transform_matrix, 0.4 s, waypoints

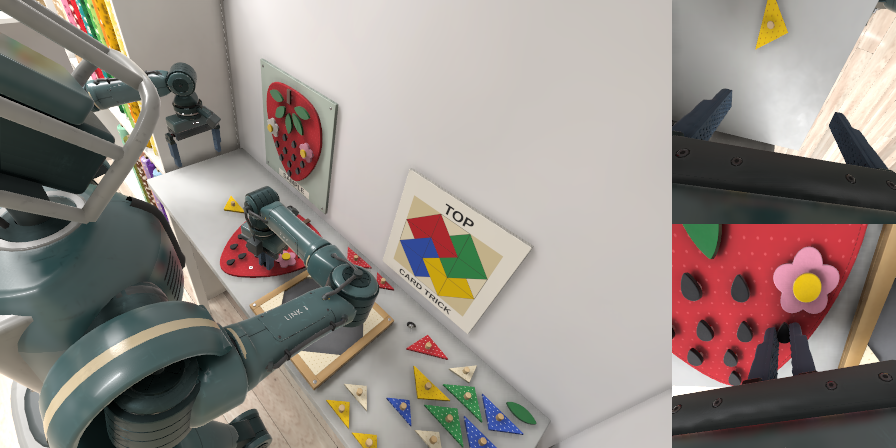R 367 71 24, 0 1 -100, 27 -96 -1, 14. L 370 403 172, 0 1 -100, -100 -9 0, 110. Base. Camera 79 -434 742, 52 49 -70, 75 -66 9
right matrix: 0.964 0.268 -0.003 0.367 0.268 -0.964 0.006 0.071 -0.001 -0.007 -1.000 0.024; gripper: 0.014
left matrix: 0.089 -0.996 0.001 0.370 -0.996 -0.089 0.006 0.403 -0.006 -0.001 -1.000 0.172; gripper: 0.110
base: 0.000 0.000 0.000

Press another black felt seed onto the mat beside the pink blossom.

right matrix: 0.964 0.267 -0.002 0.367 0.267 -0.964 0.009 0.071 0.000 -0.009 -1.000 0.012; gripper: 0.007
left matrix: 0.089 -0.996 0.001 0.371 -0.996 -0.089 0.006 0.403 -0.005 -0.001 -1.000 0.172
base: -0.001 0.000 0.000
